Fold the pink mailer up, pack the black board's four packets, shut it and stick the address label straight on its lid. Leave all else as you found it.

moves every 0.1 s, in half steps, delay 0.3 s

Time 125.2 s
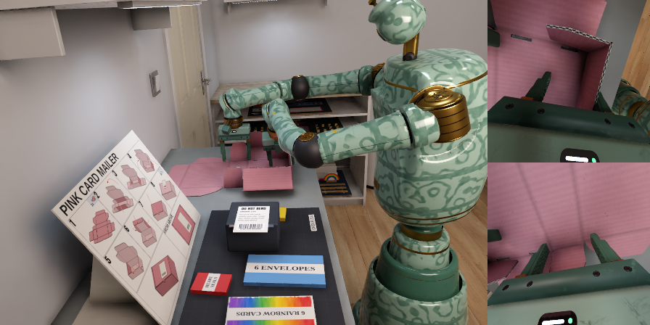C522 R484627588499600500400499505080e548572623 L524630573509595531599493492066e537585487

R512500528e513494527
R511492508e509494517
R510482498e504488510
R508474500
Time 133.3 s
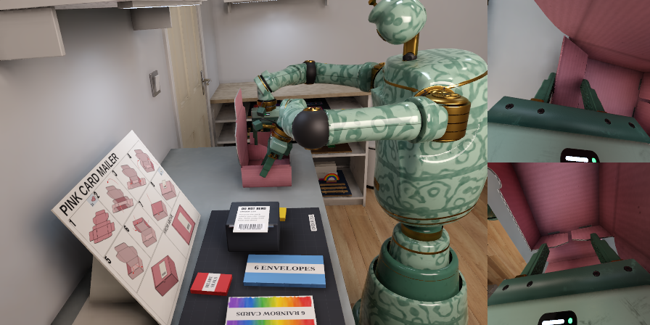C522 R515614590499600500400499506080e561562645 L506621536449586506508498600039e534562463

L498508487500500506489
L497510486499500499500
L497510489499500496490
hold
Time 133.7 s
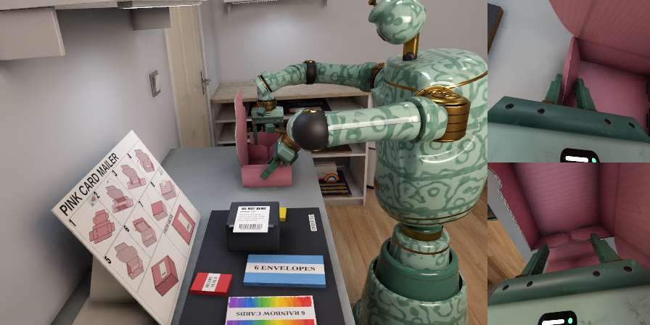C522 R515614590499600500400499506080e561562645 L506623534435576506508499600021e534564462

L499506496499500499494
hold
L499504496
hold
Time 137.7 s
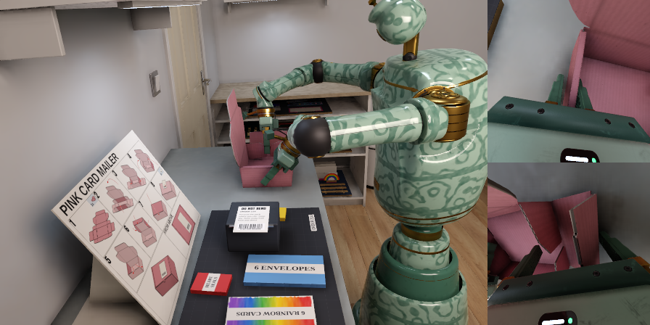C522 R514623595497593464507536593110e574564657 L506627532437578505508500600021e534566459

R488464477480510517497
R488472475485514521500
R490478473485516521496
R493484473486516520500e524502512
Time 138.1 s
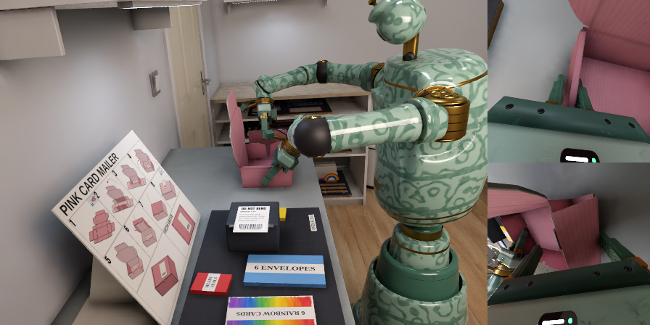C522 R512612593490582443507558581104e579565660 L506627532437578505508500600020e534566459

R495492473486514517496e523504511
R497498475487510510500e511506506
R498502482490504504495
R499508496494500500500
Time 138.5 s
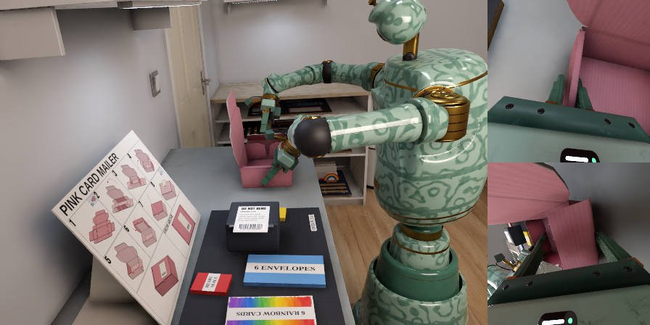C522 R510608587471572437506567574097e585566663 L506627532437578505508500600020e534566459

R499514507497500500480
R500516511501500499500
R500514511507500499484
R500510506
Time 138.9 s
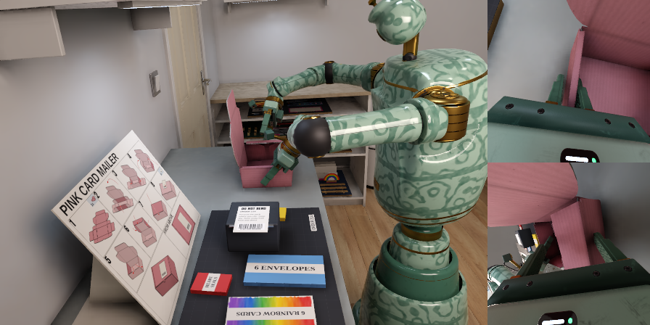C522 R510609585467567434506571570077e586567664 L506627532437578505508500600020e534566459

R499504501501500499496
R499502499
hold
hold
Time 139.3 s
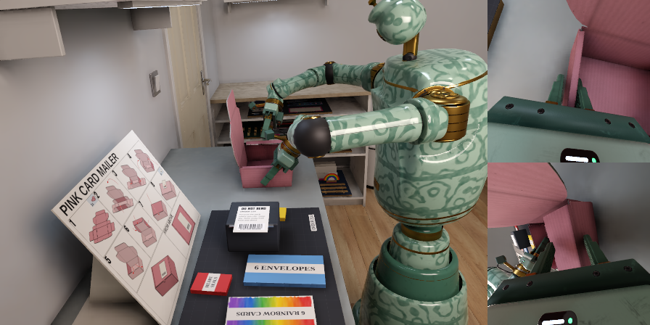C522 R510611587467569436506569572052e586568664 L506627532437578505508500600020e534566459

hold
R499508496523500500500
R499514496548502500500
R497516494555504501500
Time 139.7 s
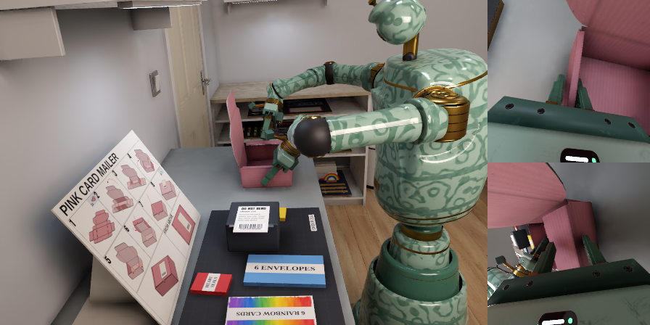C522 R510611587467570436506569572052e586568664 L506627532437578505508500600020e534566459

R497518494555504504500
R497520497552504507500
R497522500550504509500
R497522500545504511500
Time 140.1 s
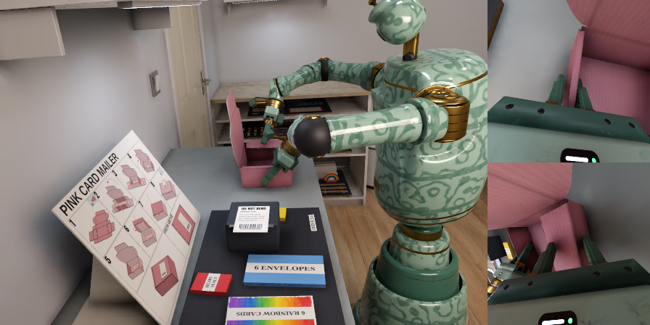C522 R510615586466588467507538592052e576561658 L506627532437578505508500600020e534566459

R497518503538502515496
R499516507527502524500
R499514513517502531488
R500512514509500531500
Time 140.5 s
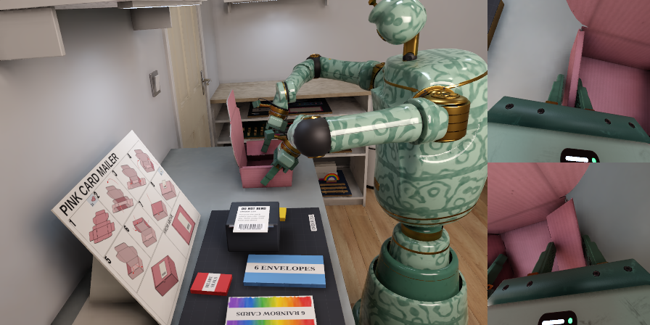C522 R510619586457590498508506599050e566557650 L506627532437578505508500600020e534566459

R500510514505500527489
R500510511503500514500
R497508517503500506490
R497510517503500500488
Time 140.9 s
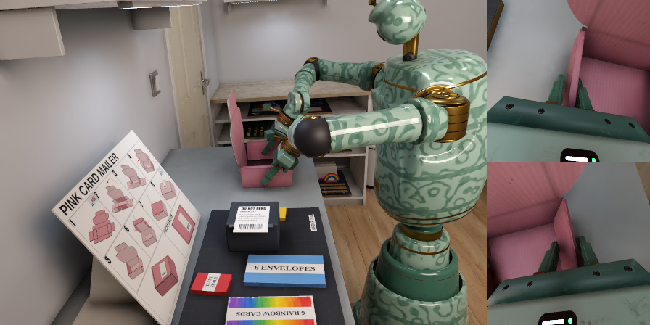C522 R511622588437578504508501600028e567562651 L506627532437578505508500600020e534566460

R497510514501502499490
hold
R497504509501502499495
R497504509
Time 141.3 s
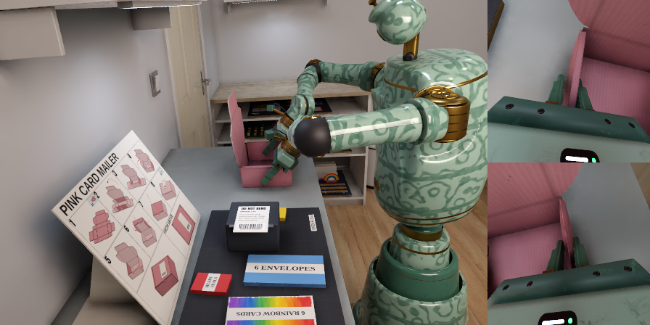C522 R511623589435576504507501600014e569563653 L505627532437578505508500600020e534566460

R497504509503502500496
hold
R497502506
hold
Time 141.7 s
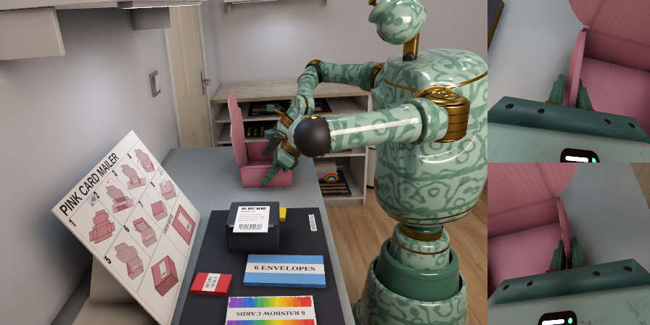C522 R511623590435576504508501600011e569563653 L505627532437578505508500600020e534566460

hold
hold
R496508510501500499510e500496497
R496516513
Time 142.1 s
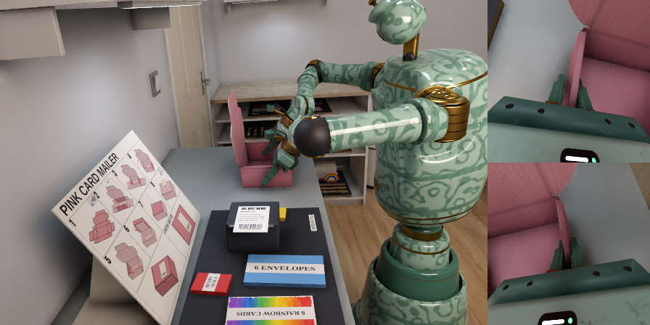C522 R511623590435576504508501600010e569563653 L505627532437578505508500600020e534566460

R496524513
R497524506
R497526506
R497528506
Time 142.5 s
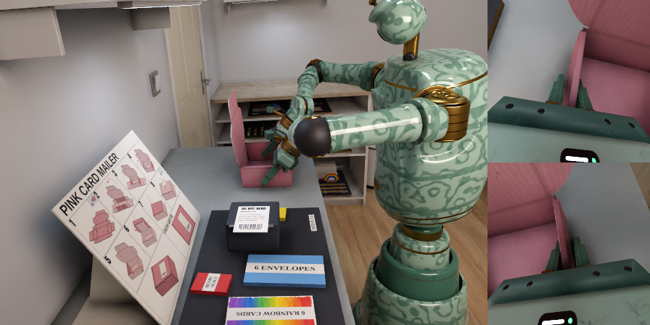C522 R510625591435576504507501600020e570563653 L505627532437578505508500600020e534566460

R497526506
hold
R494522506503502503500
R494522506
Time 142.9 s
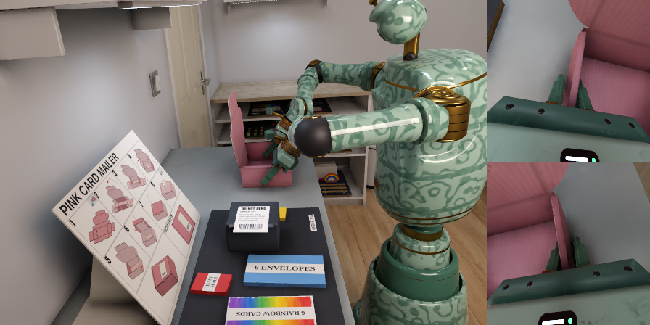C522 R511626591437578504508501600020e569564653 L505627532437578505508500600020e534566460

hold
hold
R494506509503500506500 L494504494
R492496511 L493496490499500504500
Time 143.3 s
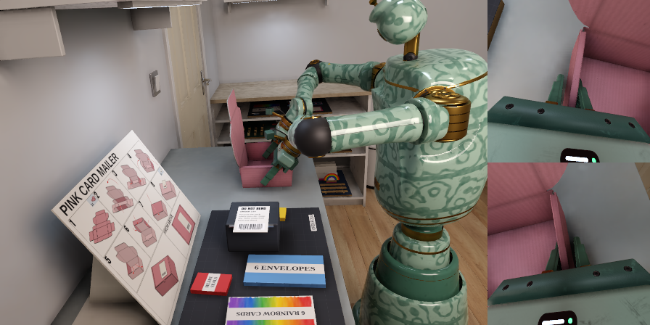C522 R511626591438578504508501600020e569564653 L505627532437578505508500600020e534566460

R492504511 L493504490500500506500
R493518507 L494518494
R496524504 L497524497
R497528503 L497528497
R497528503 L496528499
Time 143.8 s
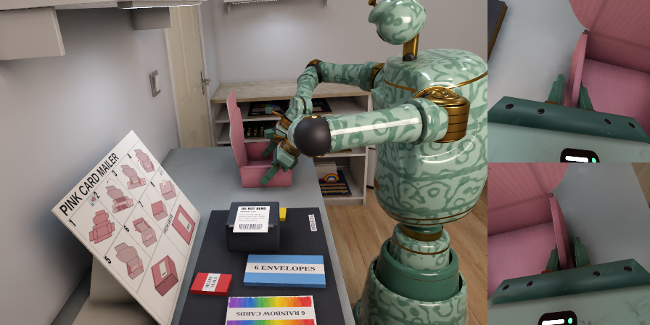C522 R510625591437577505508500600020e570564653 L505626531436577505507500600022e534566459

L496526499
R496526504
hold
hold
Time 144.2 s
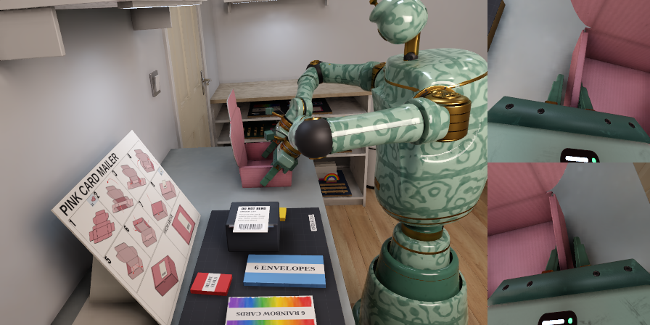C522 R510626591437578504508501600020e569564653 L505627531437578506508499600021e534567459

hold
hold
hold
L493510496
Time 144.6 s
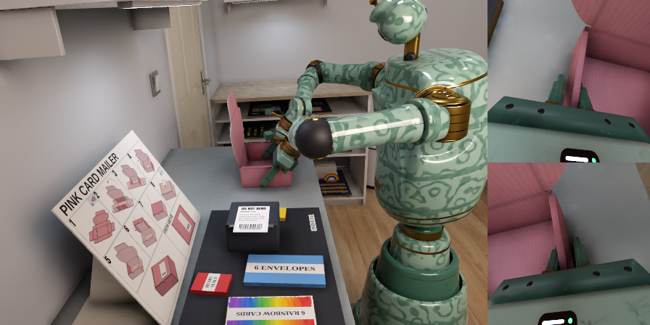C522 R510626591438578504508501600020e569564653 L505627531438578506508499600021e534567459

L493498496
L491490494
L493486496
L493490493
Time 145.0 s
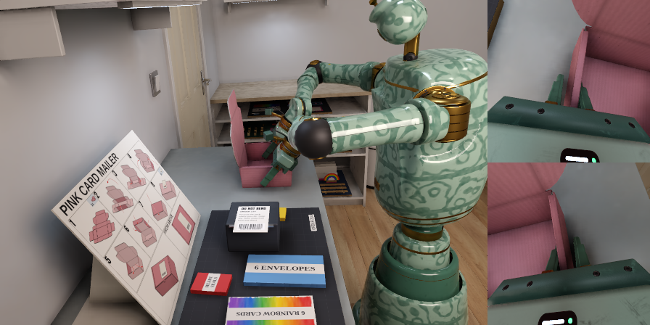C522 R510626591438579504508501600020e569564653 L505627531438578505508500600021e534567459

hold
L494502492
L494506494
L494510494
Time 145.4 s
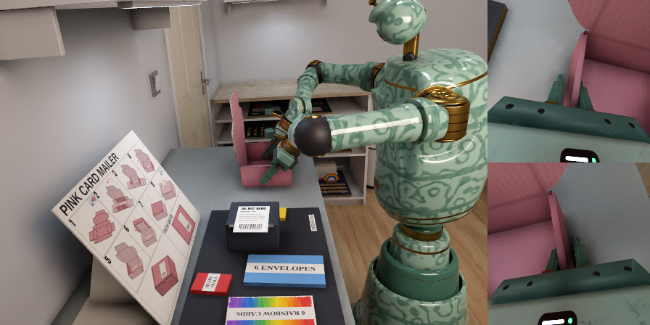C522 R510626591438579504508501600020e569564653 L505625531436577504507500600022e534566459

L496516496
L496524496e501510499
L496528496e500508497
L494528494e500514497
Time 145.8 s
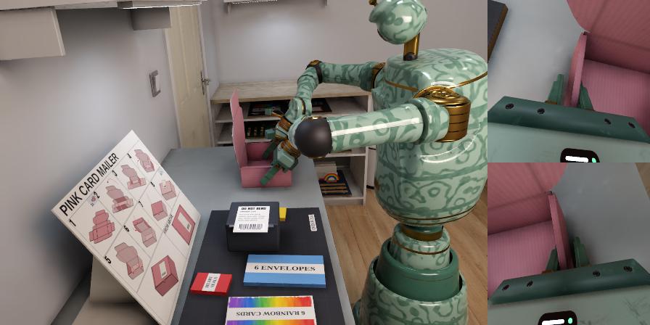C522 R510626591438578504508501600020e569564653 L505626531435576505508500600022e534567459

hold
hold
hold
R494504500 L493504499
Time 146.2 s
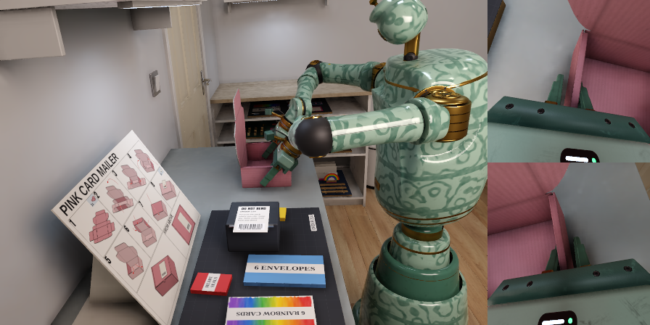C522 R510626591438578504508501600020e569564653 L505627531437578505508499600021e534566459

R494482497501500504510 L494482503499500504509
R497462494501500496500e497470497 L497462506499500496500
R507450496501500482500e496450493 L509450503497500480500
R517444497498500465500 L517444500495500465500
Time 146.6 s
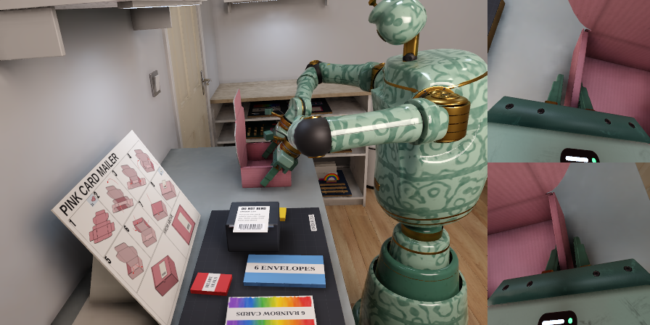C522 R510625591438579504508500600022e569563653 L505626531438578505508500600030e534565459

R518444498497500452500 L520444497495500453500
R517456503495500448500 L517456494495500448500
R518470507497502446500 L514472489492498445500
R516486513508502446500 L513488484483498449500
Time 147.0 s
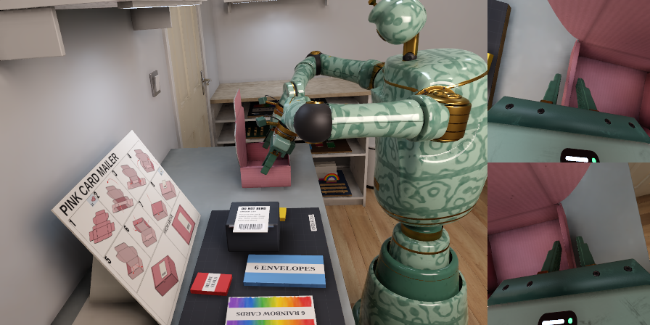C522 R512613591459591504507499600030e568551651 L507614531459591503507500600030e535555459

R513500515518502453500 L511502483473498459500
R509514508514502472500 L506516489480498475500
R504526501 L503526497
R503530500 L504530499
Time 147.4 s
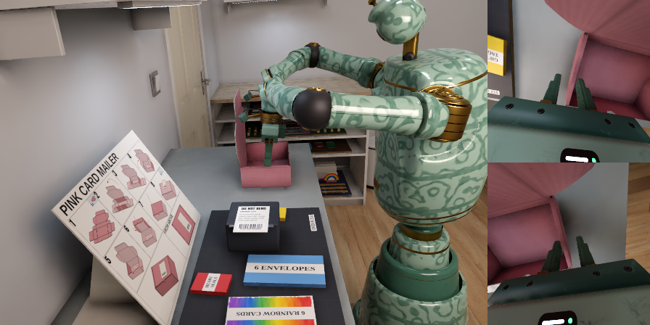C522 R516610593497599510507490599030e562544643 L510611528495599491507509599030e535550465

R501530501 L501530499
R503532503501500499500 L501532499
hold
R501530504
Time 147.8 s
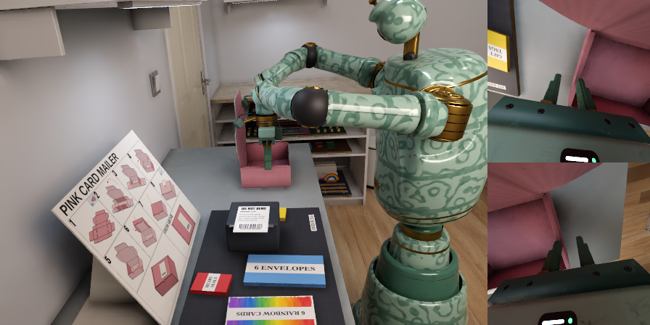C522 R516613593500599512507489599029e561545641 L510613528498599489507511599030e534551467

hold
R503524503 L501524496
R503490500500500497500 L501494487
R504452504493500499500 L500464472496502499506
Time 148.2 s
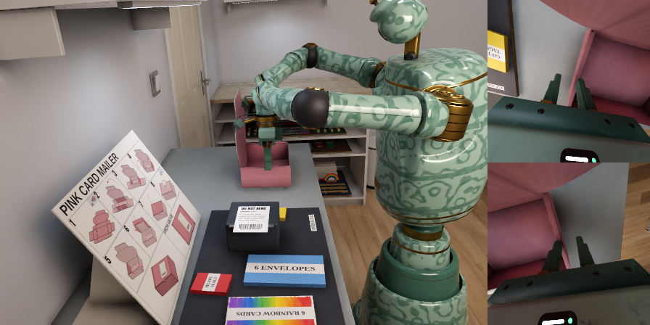C522 R516613593500599511507489599029e561546641 L510613528498599490507510599030e534552467

R510432532473502507500 L498454436501502501500e512478436
R522440563452502512503 L502470401506502500529e519498398
R523460582444500512500 L503490385506502500500e527512387
R518470585445500513503 L500498377504502499512
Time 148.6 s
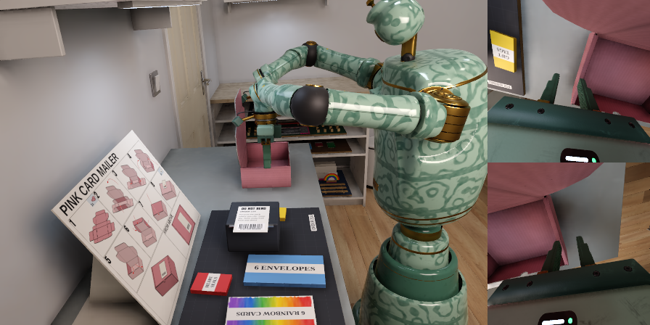C522 R517605596499600502508498600030e567544647 L510608521499599490508510599036e536548459

R516476572453502510500 L500500371
R515480554465502507500 L503498371501500499506
R507488530479502504500 L504500370503500500500
R502498510 L503500371503502500506
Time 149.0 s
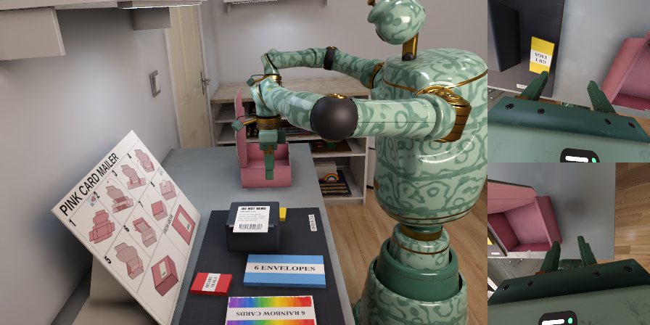C522 R521597614490592463507538592034e591554665 L511606495499600494510506599077e544551434

L503500371
L503500374501500499506
L503500374503500500500
L504500373503500500506
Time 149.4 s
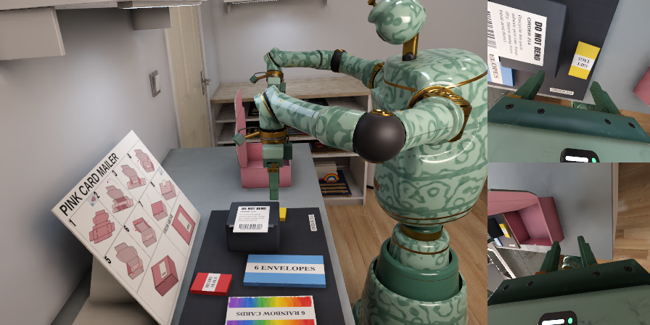C522 R521595618487588454507547588034e595556667 L512606466499600497510504599089e560555414

L504500376
L503500383500502500506
L502498398500502500500
L502500421500500500504
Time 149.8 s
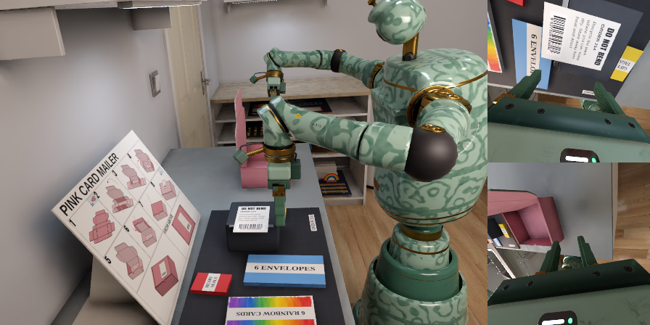C522 R522595618487588454507547588034e595556667 L514606438500600499511501599101e576559403

L501500456500500500500
L500500486
hold
hold
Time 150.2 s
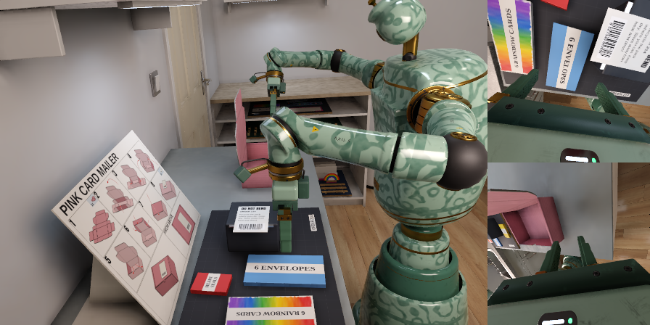C522 R522595618488588454507547588034e595556667 L515606421500600500512500599110e583560400

hold
hold
hold
hold
R501500499
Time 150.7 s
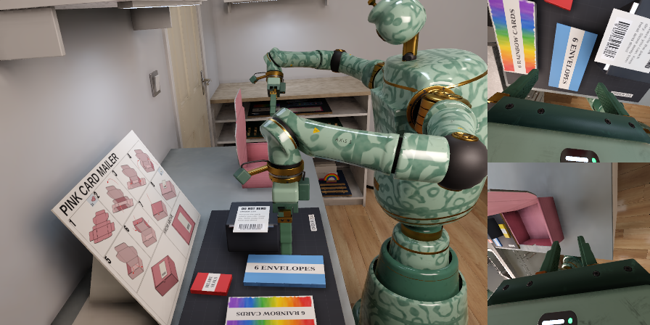C522 R522595618488588454507547588034e595556667 L515606421500600500512500599110e583560400

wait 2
R503498500
hold
L503504500
R500500500 L507530499
L508560497500502500500
L506576497
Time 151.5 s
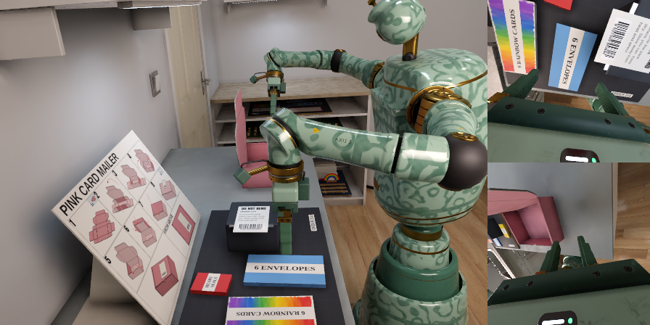C522 R522595617488588454507547588034e595556667 L515606421500600500512500599110e583560400

L503578500
L503564500
L501544501
L500524500501500501500
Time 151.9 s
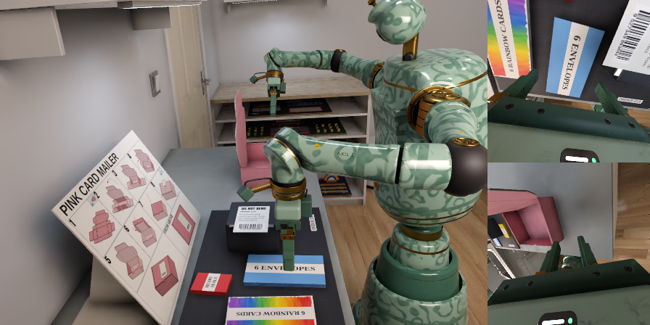C522 R522595617488588454507547588034e595556667 L516620420500600500512500599110e584564399

L500506500501500501481
hold
hold
L500498500500500500495
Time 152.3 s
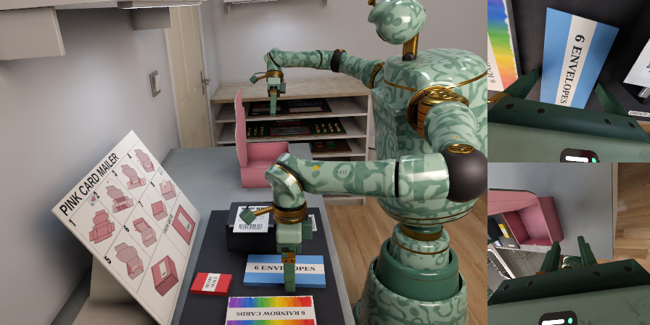C522 R522595617488588454507547588034e595556667 L516628420500600500513500599110e584565399

L500494497
L497470489
L491442477
L484416468
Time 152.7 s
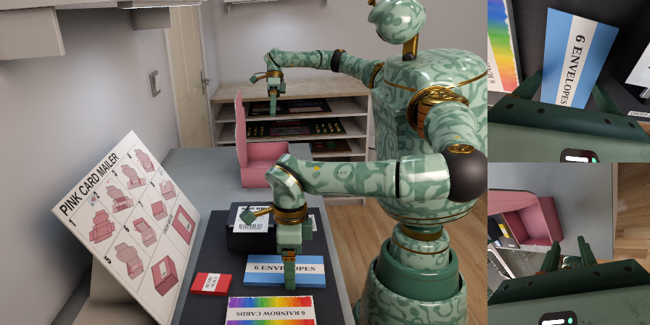C522 R522595617488588454507547588034e595556667 L516628420500600500513500599093e584565399

L483398469499502499500
L490402510499514499500
L498418557497528500500
L501456596499542501500e469478514
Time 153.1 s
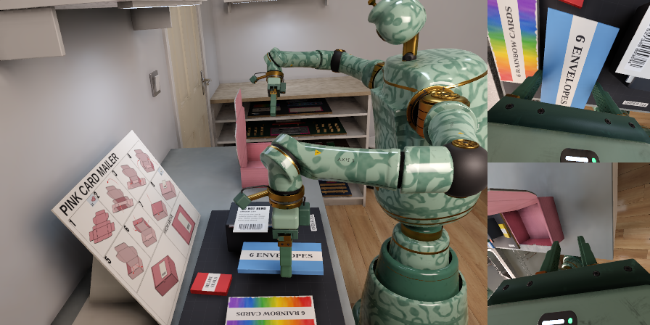C522 R522595617488588454507547588034e595556667 L513611414500600501513500599093e583562399

L501490622500552500500
L500506629501556499500
L501510627501556499500
L503508629500554500500
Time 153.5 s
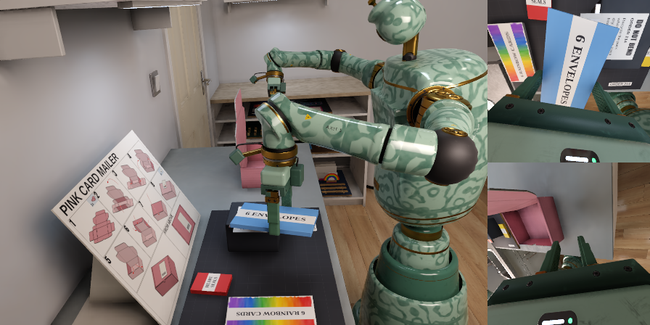C522 R522595618488588454507547588034e595556667 L512600433499600499542501591093e576558403

L501506630500554500500
L501508627501556499500
L501508627503556500500
L501508627501554501500
